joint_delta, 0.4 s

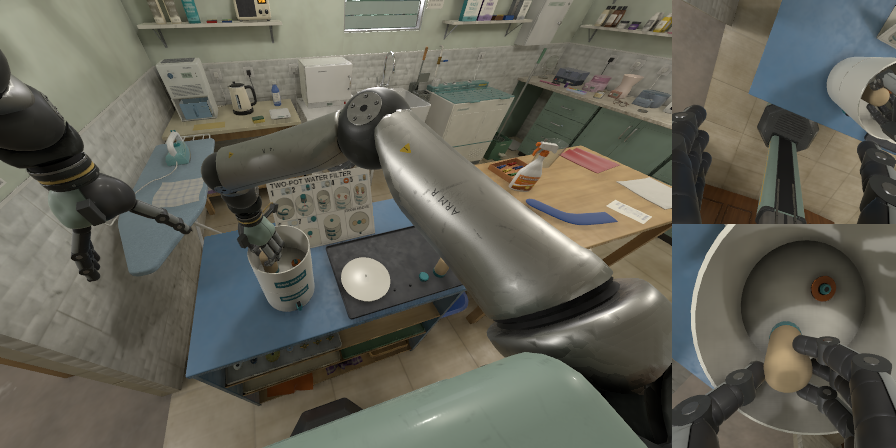R joints 107 -10 -123 70 -62 27 -63, 565 72 1085, 0 -1 -100, -59 -81 1, 35, tips 0 -24 144, 23 16 145, 0 29 147, -23 17 145. L joints 145 40 -131 111 -75 36 -98, 485 261 1290, 0 1 -100, 35 -94 -1, 126, tips 0 76 145, 23 -74 147, 0 -74 147, -23 -74 147. Torso joints 894. Base. Head -16 46. Camera 134 -19 1621, 67 -19 -72, -27 -96 0

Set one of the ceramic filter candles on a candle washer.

R470513546486453459696485t500527488i500492497m500472490r500491497 L500500500500500500499500 B500500500
